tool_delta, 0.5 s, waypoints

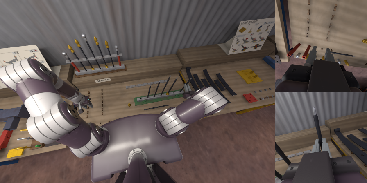R 444 718 460, -4 0 100, 100 0 4, 11. L -391 707 256, 0 100 -1, 98 0 20, 32. Base. Camera 907, 0 87 48, 100 0 0

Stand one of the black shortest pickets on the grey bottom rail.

R492503503500500500489 L500500500 B500500500
